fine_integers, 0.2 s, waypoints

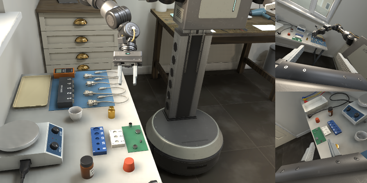R 498 -531 158, 75 -14 -64, -23 -97 -6, 44. L 478 35 406, -23 -94 -26, -96 17 23, 110. Camera 1344 -700 643, -83 21 -52, 21 98 5
49850,-53122,15820,27834,-3635,13053,4414,47785,3512,40616,13464,-13432,7598,11000

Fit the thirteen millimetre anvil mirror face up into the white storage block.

54334,-53050,12654,27855,-4085,11944,4414,47767,3531,40630,13451,-13430,7595,11000
